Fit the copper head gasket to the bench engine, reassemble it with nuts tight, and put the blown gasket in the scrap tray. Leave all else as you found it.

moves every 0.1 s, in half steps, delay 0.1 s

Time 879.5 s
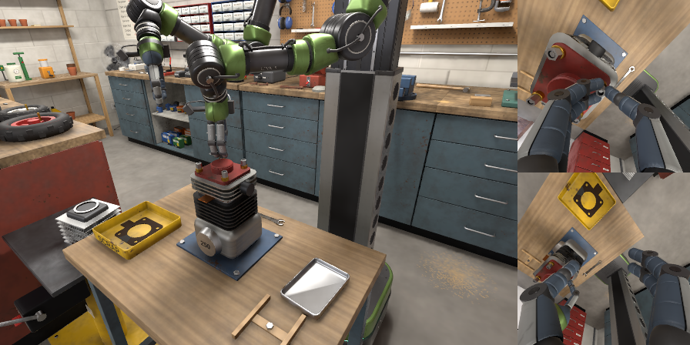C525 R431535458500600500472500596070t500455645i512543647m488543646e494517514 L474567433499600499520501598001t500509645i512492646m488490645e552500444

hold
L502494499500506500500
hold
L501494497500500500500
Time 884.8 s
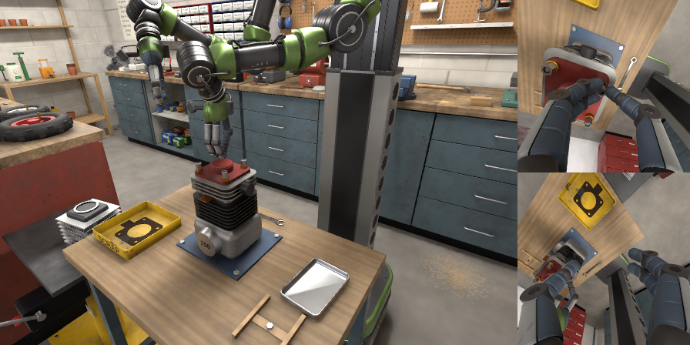C525 R431536458500600500472500596070t500455645i512543647m488543646e494517514 L474567433500600500536500593004t500511645i512491646m488488646e549497444

L501500502500374500500t500507500i500493500m500493500
L501498502500364500500t500507500
L501498502500362500500t500504500m500498500
L500498500501360502500t500501500i500498500
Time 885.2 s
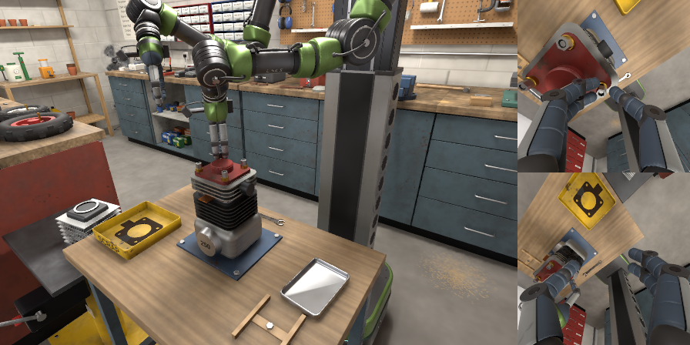C525 R431536458500600500472500596070t500455645i512543647m488543646e494517514 L473567433501600499475501597017t500518645i512485646m488482646e559505445

L500498500501360502500
L499498498501368502500
L500496500501406502500
L500498500500448504500
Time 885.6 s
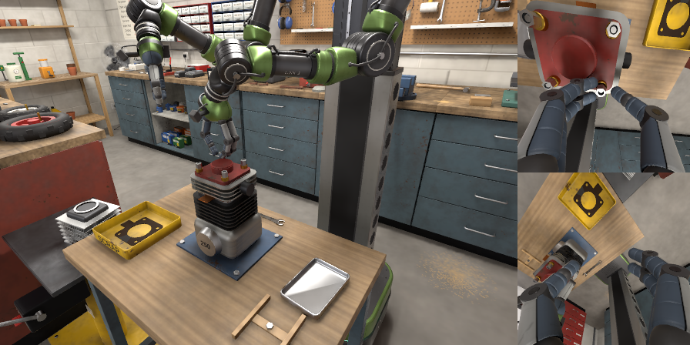C525 R431536458500600500472500596070t500455645i512543647m488543646e494517514 L473567433501600500414501552019t500519645i512483646m488482646e570513451

L501498502499480503500
Lm500500501
hold
hold
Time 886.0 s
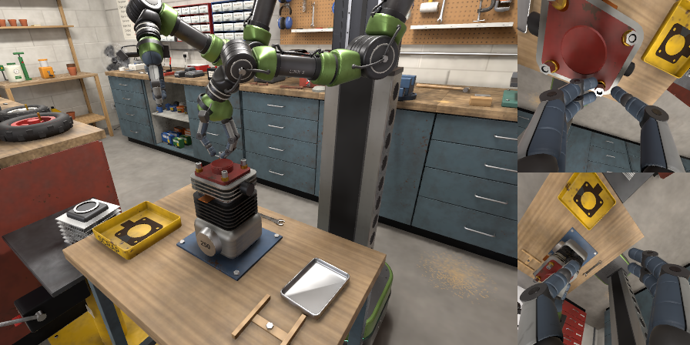C525 R431536458500600500472500596070t500455645i512543647m488543646e494517514 L473567433500600500405500530019t500519645i512483646m488482646e573514452

L506498498500458500500t500496500i500505500m500505500
L507498497500424500500m500506500
L506498498501424502500t500496500i500505500m500506500
Lt500496500i500505500m500506500
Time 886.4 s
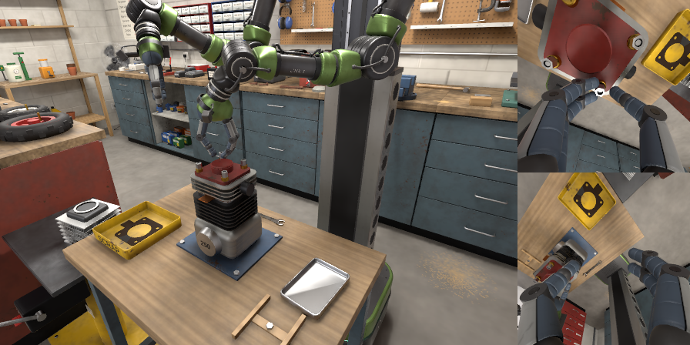C525 R431536458500600500472500596070t500455645i512543647m488543646e494517514 L473567432501600500401501514013t500516645i512486647m488485647e574515453

Lt500496500i500505500m500500499
L502500499500508500500t500496500i500502500
L503500501499550498500t500496500i500500499
L502500504499594498500t500496500m500499500
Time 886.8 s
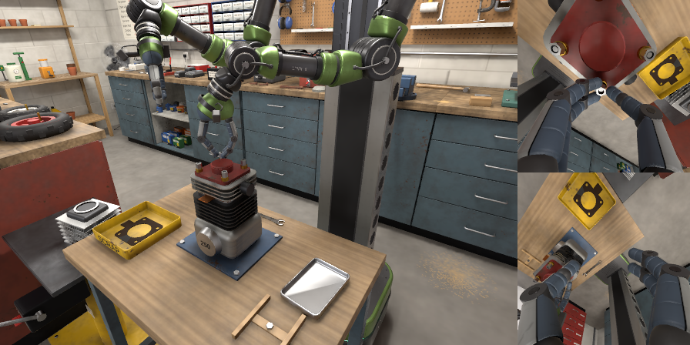C525 R431535458500600500472500596070t500455645i512543647m488543646e494517514 L473567432500600500400500495006t500512645i512489647m488488646e575515455

L502498506500628500500t500499499i500503499m500501500
L504498505501642502500t500494497i500507498m500506498
L504496505501646502500t500490495i500510497m500509497
L506496504503648501500t500488494i500510496m500509496
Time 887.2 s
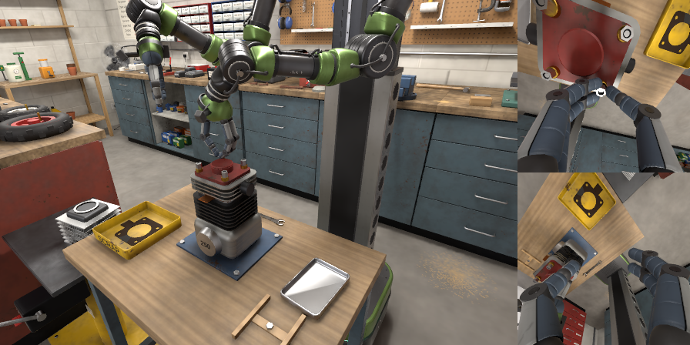C525 R431536458500600500472500596070t500455645i512543647m488543646e494517514 L473567433501600499414502552004t500510645i512490646m488488646e570513451

L506496504503648501500m500506498
L507496501503648501500
L506494500503648501500
L506494498502640499500
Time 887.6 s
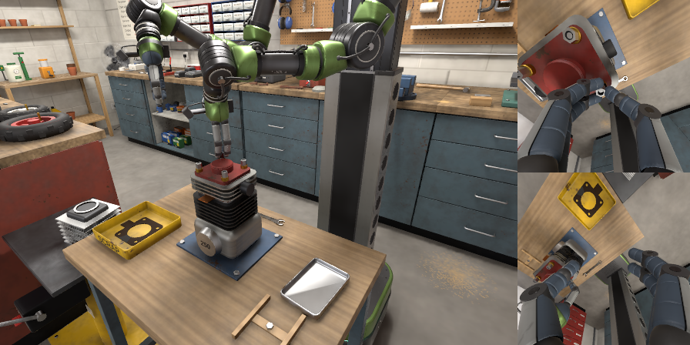C525 R431536458500600500472500596070t500455645i512543647m488543646e494517514 L474568433500600499480501598001t500509644i512491646m488491645e559505446

L506494498502602499500
L504494498
hold
hold
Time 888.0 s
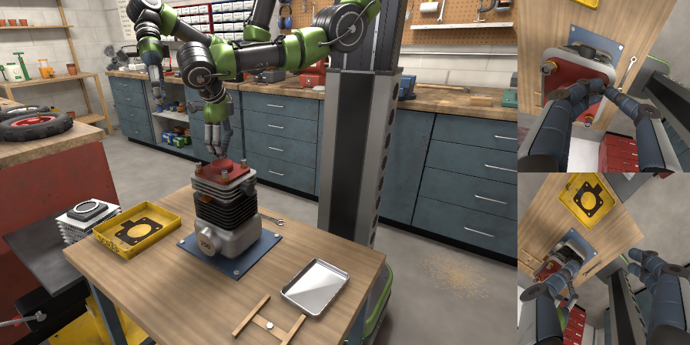C525 R431536458500600500472500596070t500455645i512543647m488543646e494517514 L474567433500600501542499591001t500509644i512491646m488491645e549497444

hold
hold
L502496499498498501500t500495498i500505499m500503499
L502496499498494501500t500501500i500501500m500501500
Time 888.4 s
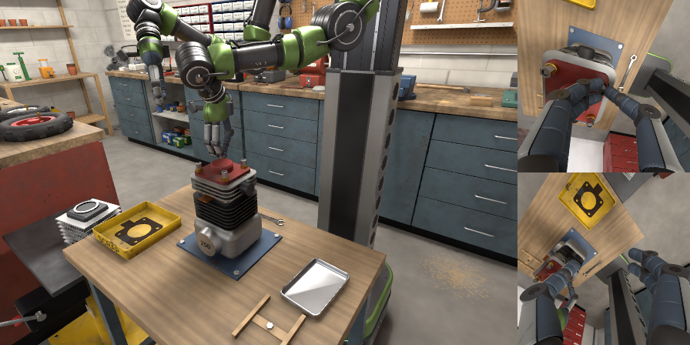C525 R431535458500600500472500596070t500455645i512543647m488543646e494517514 L475567433500600500544499590001t500509644i512491646m488491645e548496444

L502496499500482500500t500501500i500499500m500498500
L502498499500464500500t500502500i500497500m500497500
L501498502500432500500t500503500i500495500m500496500
L501500502500398500500t500505500i500493500m500494500
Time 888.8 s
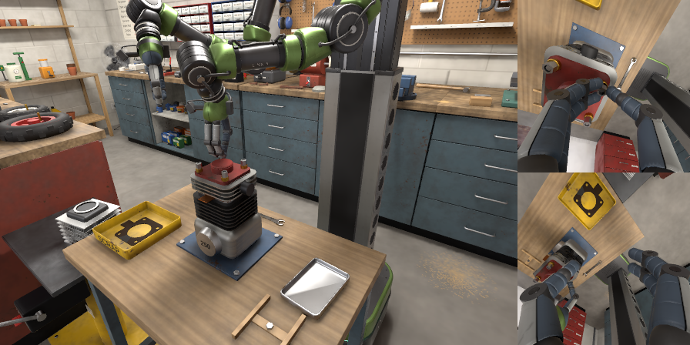C525 R431536458500600500472500596070t500455645i512543647m488543646e494517514 L474567433500600500533500594006t500512645i512490646m488488646e549497443

L499498503500374500500t500506500m500494501
L501498502501364502500i500496500m500497501
L501498502501362502500
L503498501501360502500
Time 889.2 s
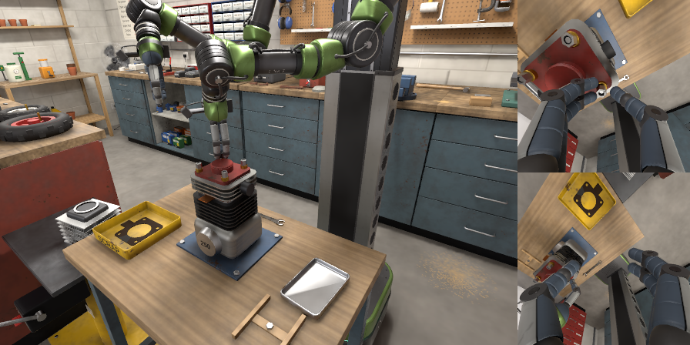C525 R431536458500600500472500596070t500455645i512543647m488543646e494517514 L473567433501600499466501594018t500518645i512483646m488483646e559505445

L500498500501360502500
L500498500501368502500m500499500
L500498500501404502500
L500498500
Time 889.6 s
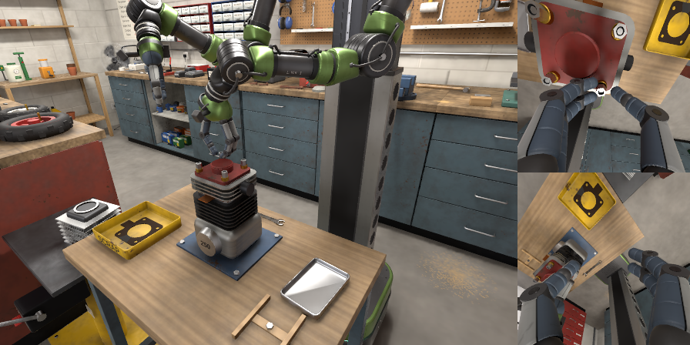C525 R431536458500600500472500596070t500455645i512543647m488543646e494517514 L473567433501600500410501544019t500519645i512483646m488483647e570513451

hold
hold
hold
hold
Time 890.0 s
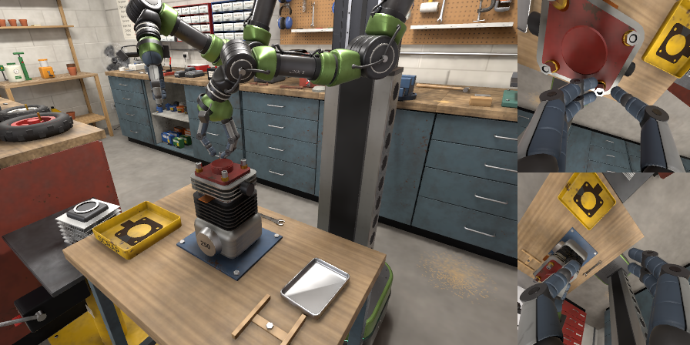C525 R431536458500600500472500596070t500455645i512543647m488543646e494517514 L473567433500600500405500531019t500519645i512483646m488482647e572514452

hold
hold
L505498502
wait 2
L504498500
hold
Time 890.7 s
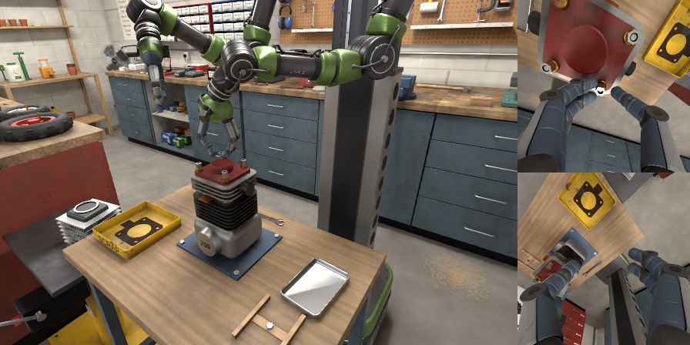C525 R431536458500600500472500596070t500455645i512543647m488543646e494517514 L473567433500600500405500531019t500519645i512483646m488482647e573514452

hold
L504498498500458500500t500496500i500504500m500505500
L505498496500422500500
L504498498499422503500i500505500m500505500
Lt500496500i500505500m500505500
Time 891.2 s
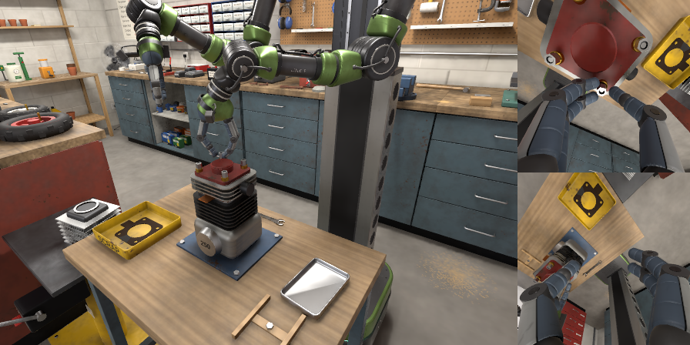C525 R431536458500600500472500596070t500455645i512543647m488543646e494517514 L473567432501600501400501507012t500516645i512486646m488486647e574515453

L501498502499484503500i500505500m500505500
L502498499500508500500t500496501i500505500m500505500
L503500501500550500500t500496501i500499500m500505500
L503500501499594498500t500498501i500499500m500505500
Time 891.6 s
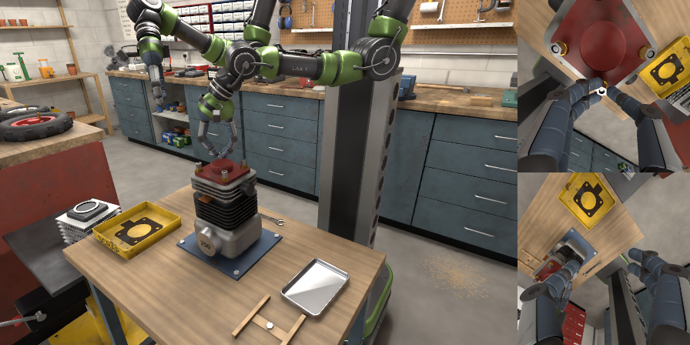C525 R431535458500600500472500596070t500455645i512543647m488543646e494517514 L473567433500600500400500497004t500512646i512490647m488491647e575515455

L503500503500628500500t500496498i500505498m500503498
L504498505500642500500t500493496i500508497m500505497
L504498505501648502500t500489494i500510496m500507496
L504496505503648501500t500489494m500508496
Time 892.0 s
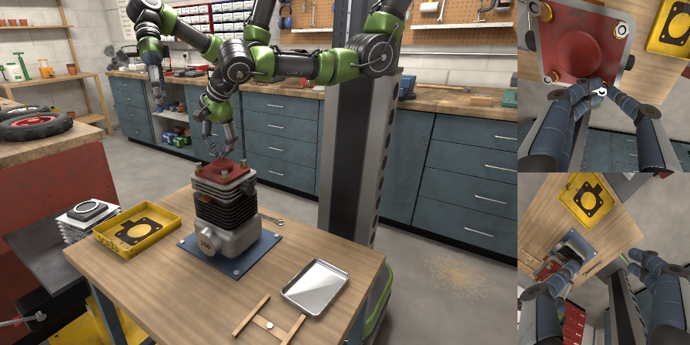C525 R431536458500600500472500596070t500455645i512543647m488543646e494517514 L474567433501600499420502560002t500511645i512491646m488494646e571513451

L506496504503648501500t500489495i500509497
L507494501503648501500i500510496
L507494501502648499500
L506494500502640499500
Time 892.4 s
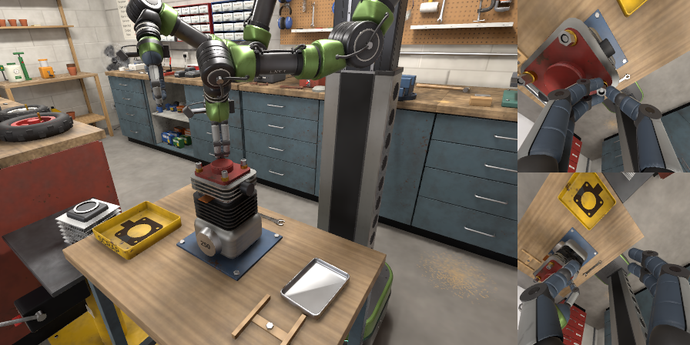C525 R431536458500600500472500596070t500455645i512543647m488543646e494517514 L474568433499600499490501599000t500510645i512491646m488494645e560506446

L504494500503602497500
L504494500501558497500
hold
L503494503500506500500
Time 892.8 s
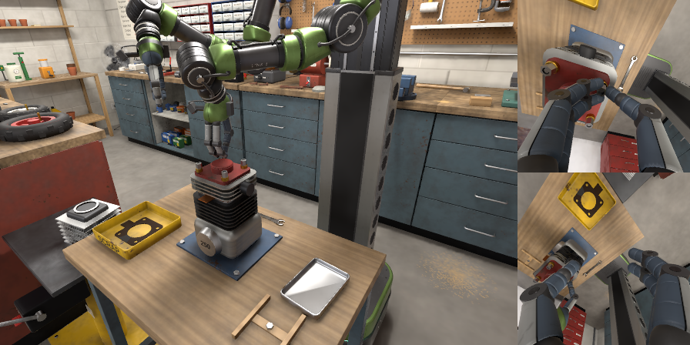C525 R431536458500600500472500596070t500455645i512543647m488543646e494517514 L475568433500600500543500590000t500510645i512491646m488494645e549497444

Lt500491496i500508497m500505498
Lt500493497i500507497m500504498
Lt500492497i500509497m500505498
L503496501t500496498i500505498m500503499
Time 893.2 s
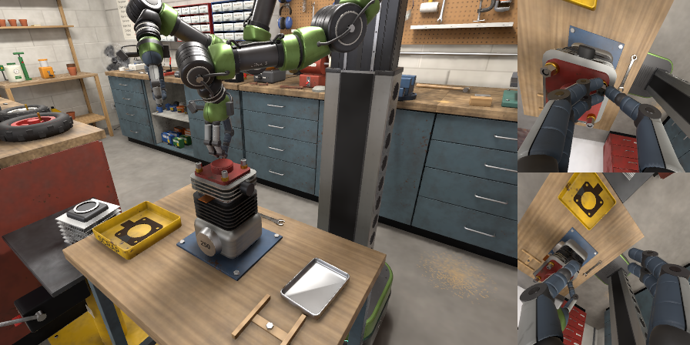C525 R431535458500600500472500596070t500455645i512543647m488543646e494517514 L475567433500600500544500590001t500510645i512491647m488493646e548497444

L503496501500496500500t500501500i500501500m500501500
L503496501500488500500t500502500i500499500m500499500
L503498501500474500500t500503500i500497500m500498500
L501498502498448501500t500503500i500496499m500496499
L501498502498414501500t500505500i500493499m500492499
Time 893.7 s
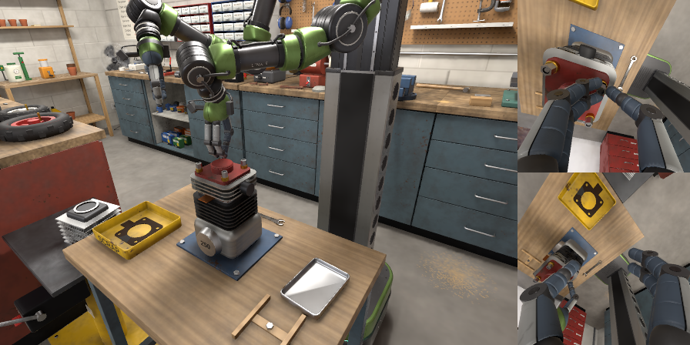C525 R431536458500600500472500596070t500455645i512543647m488543646e494517514 L475567433500600500539500592005t500512645i512489647m488492647e549497444

L499498503500386500500m500491500
L501500502501368502500t500504500i500496500m500491500
L501498502501362502500m500496501
L502498499501360502500t500501501m500500501
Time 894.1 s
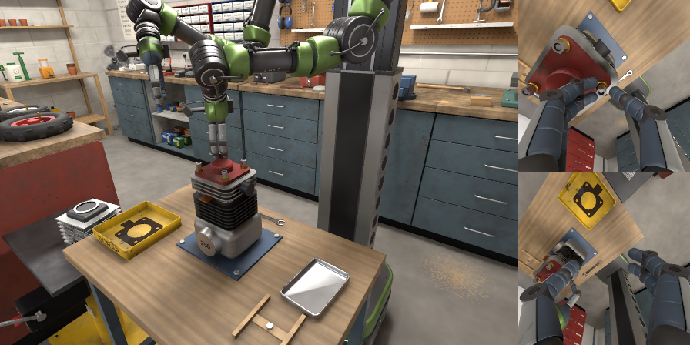C525 R431536458500600500472500596070t500455645i512543647m488543646e494517514 L474567433500600499485501599017t500517645i512483646m488483646e558504445

L502498499501360502500
L501498497501360502500
L500498500502384504500
L498496501502426504500
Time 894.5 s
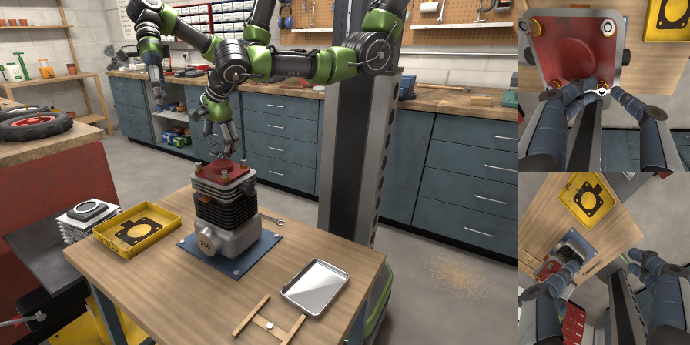C525 R431535458500600500472500596070t500455645i512543647m488543646e494517514 L474567433501600499419501559019t500518646i512483646m488482647e570512450

hold
hold
hold
hold
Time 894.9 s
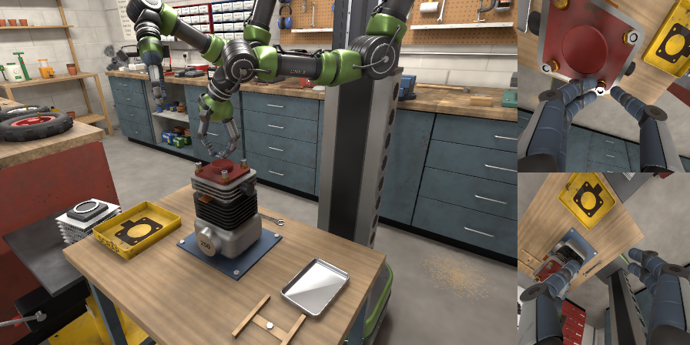C525 R431536458500600500472500596070t500455645i512543647m488543646e494517514 L473567433500600500405500530019t500518646i512482646m488483647e573514452

L506500498499458498500t500495500i500503501m500505500
L505502496499424498500t500494500i500504501m500506500
L503502497500424500500t500494500i500505500m500506500
L502500499t500494500i500506500m500506500
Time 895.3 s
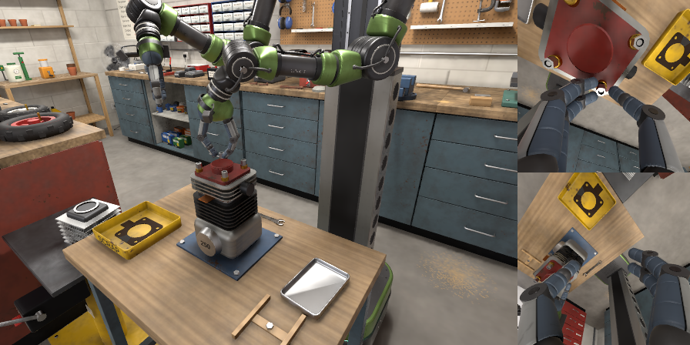C525 R431536458500600500472500596070t500455645i512543647m488543646e494517514 L473567432501600500401501514012t500515646i512484647m488486647e574515453

L503498501499484503500t500494500i500506500m500501500
L503498501498508501500t500499500i500506500
L503500501500550500500t500497499i500502499m500503499
L503500503499594498500t500493496i500504497m500508497
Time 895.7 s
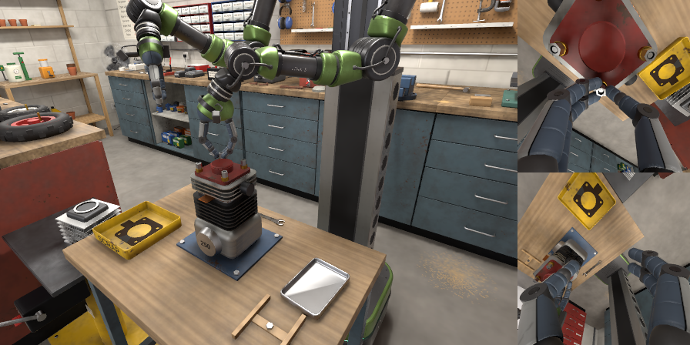C525 R431536458500600500472500596070t500455645i512543647m488543646e494517514 L473567432500600500400500495004t500510647i512489648m488488647e575515455

L503498503500628500500t500488494i500507496m500511496
L504498505500642500500t500485493i500509496m500511496
L506496504503648501500m500508497
L506496504503648501500
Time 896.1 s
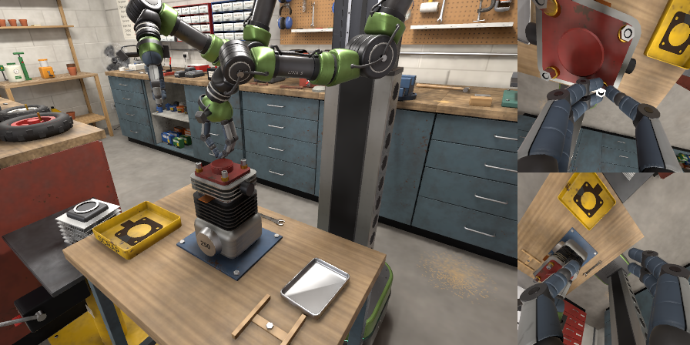C525 R431536458500600500472500596070t500455645i512543647m488543646e494517514 L473568433501600499414502551001t500509645i512491646m488492646e570513451

L507496501504648500500t500487494
L507496501502648499500
L508496499502650499500
L507494497502642499500
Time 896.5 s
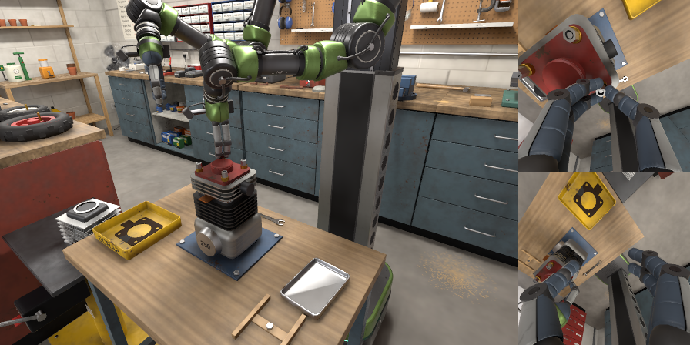C525 R431535458500600500472500596070t500455645i512543647m488543646e494517514 L474568433500600499479501598000t500509645i512491646m488492646e559505446

L506494498504604498500
hold
hold
hold
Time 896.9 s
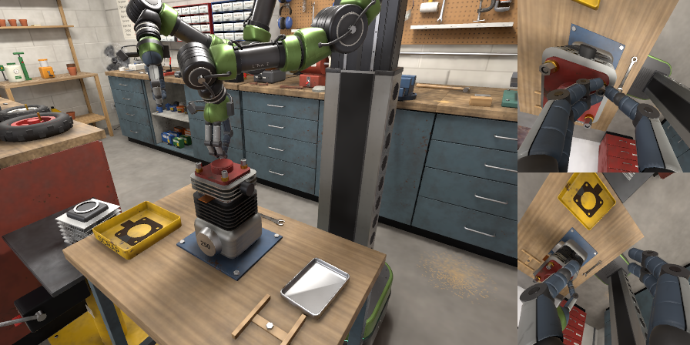C525 R431536458500600500472500596070t500455645i512543647m488543646e494517514 L475568433500600500542500591000t500509645i512491646m488492646e549497444

hold
hold
L502496499500498500500t500493497i500504498m500504498
L502496499500492500500t500501500i500501500m500501500
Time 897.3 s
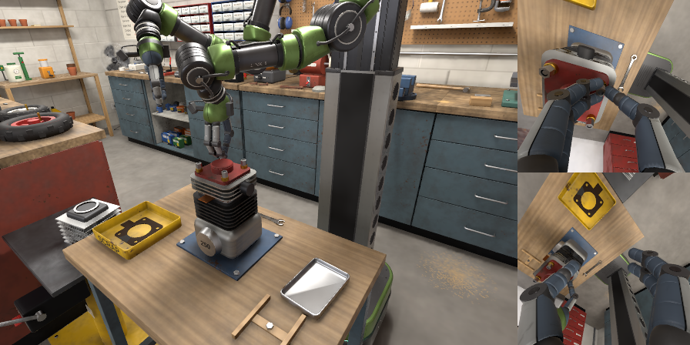C525 R431535458500600500472500596070t500455645i512543647m488543646e494517514 L475568433500600500544500590000t500509645i512491646m488492646e548496444

L502496499500482500500t500502500i500499500m500499500
L502496499498466501500t500502500i500497500m500497500
L501498502498432501500t500503500i500496500m500496500
L501500502498398501500t500507500i500492500m500492500
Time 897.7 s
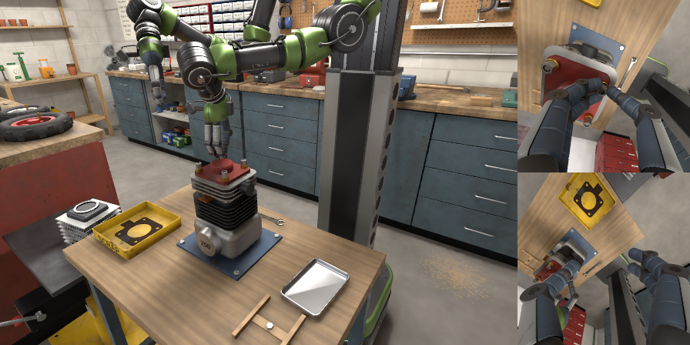C525 R431536458500600500472500596070t500455645i512543647m488543646e494517514 L474567433500600500533500594006t500512646i512489646m488490647e549497443

L501500502500374500500t500507499i500494500m500491499
L501498502501364502500m500494500
L501498502501362502500t500501500m500498500
L500498500501360502500
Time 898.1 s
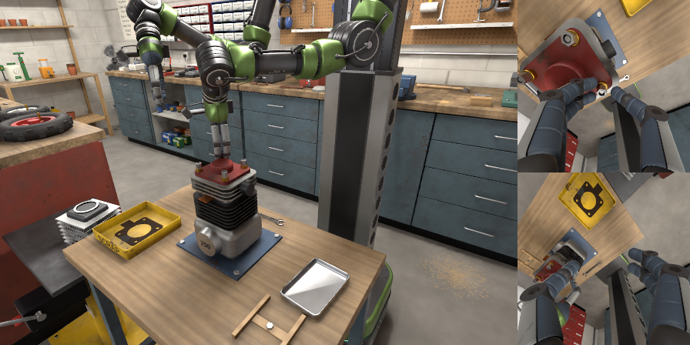C525 R431536458500600500472500596070t500455645i512543647m488543646e494517514 L474568433501600499466501594020t500519645i512483646m488482646e559505445

L500498500501360502500
L500498500501368502500
L500496500502404504500
hold
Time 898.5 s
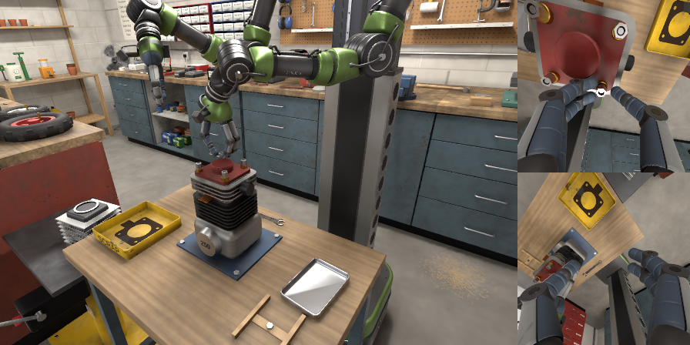C525 R431536458500600500472500596070t500455645i512543647m488543646e494517514 L473568433501600500410501544019t500519646i512483646m488482646e570513451

hold
hold
hold
hold
L504500500499458498500t500495500i500504500m500504500
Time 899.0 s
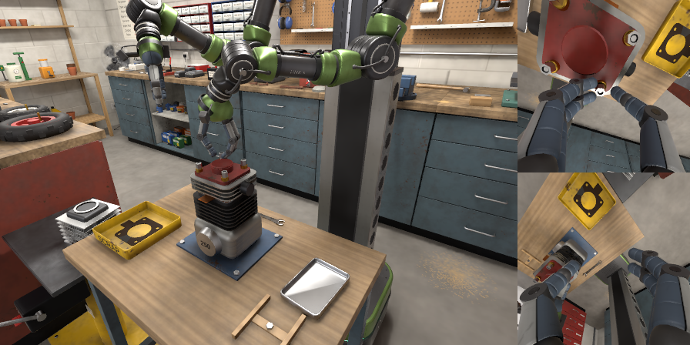C525 R431536458500600500472500596070t500455645i512543647m488543646e494517514 L473567433500600500405500531019t500519646i512483646m488482646e573514452

L506500498499422498500
L504500498498422501500t500495500m500504500
Lt500495500i500504500m500504500
L502498499499484503500t500495500m500504500
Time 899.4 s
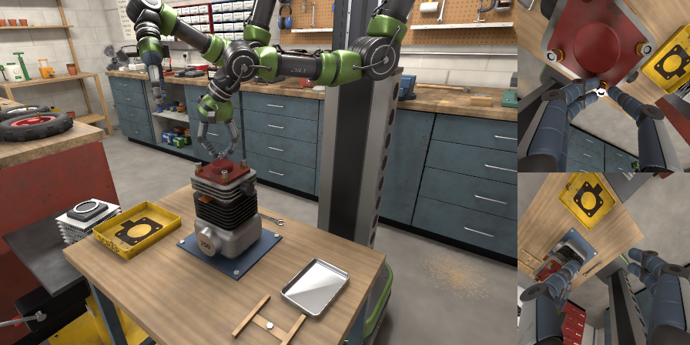C525 R431536458500600500472500596070t500455645i512543647m488543646e494517514 L473568432501600500400501501011t500514646i512486646m488486646e574515454

L502498499500508500500t500495500i500504500m500504500
L503498501500550500500t500500499i500504500m500505500
L503498503499594498500t500501499i500499500m500505500
L504498505500628500500i500499500m500505500
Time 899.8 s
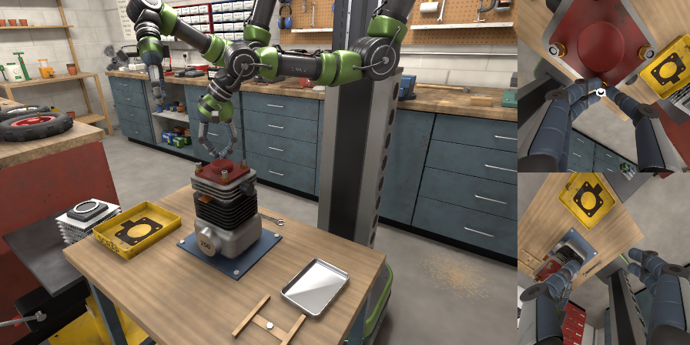C525 R431536458500600500472500596070t500455645i512543647m488543646e494517514 L473568432501600500400501501004t500511646i512489647m488489647e574515454

L502498506500642500500t500499500i500501500m500501500
L503498503503648501500t500493498i500505499m500504498
L503498503503648501500t500489495i500509497m500507496
L505498502504650500500t500487494i500511496m500509496
